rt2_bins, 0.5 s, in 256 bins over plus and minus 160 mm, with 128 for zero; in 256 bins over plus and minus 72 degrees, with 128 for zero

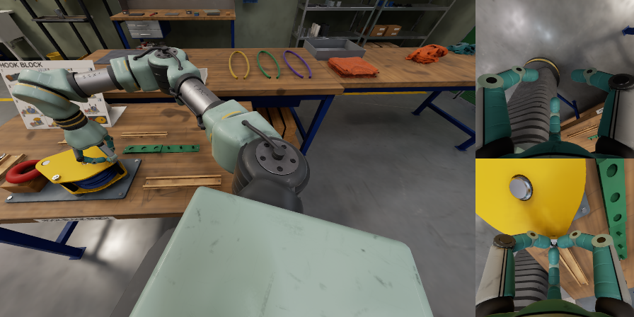R 563 -274 936, 1 0 -100, -63 -78 -1, 12, tips 0 -16 131, 12 6 132, -11 5 132. L 414 410 1055, 0 -1 -100, 100 9 0, 57, tips 0 36 138, 32 -18 138, -32 -18 138. Base. Head -73 50. Camera 48 -72 1353, 18 -61 -77, -96 -29 0

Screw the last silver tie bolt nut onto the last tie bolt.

0 130 131 128 127 128 23 255 128 128 128 128 128 128 128 128 128 128 128 128 128 128 128 153 128 128 128 128 128 128 128 128 128 128 128 128 128 128
